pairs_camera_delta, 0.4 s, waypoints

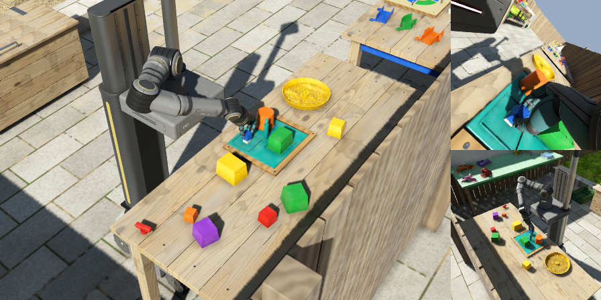R 79 -65 1922, 1 72 69, 62 -55 56, 21, tips 12 22 104, 18 56 105, 3 56 105. Base. Camera 1335, -2 -72 -69

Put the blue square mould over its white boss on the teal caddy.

position x=+0 y=+13 z=+13 grip=-14 thumb thumb_x=+0 thumb_y=+3 thumb_z=+0 index index_x=+0 index_y=-2 index_z=+0 middle middle_x=+0 middle_y=-1 middle_z=+0
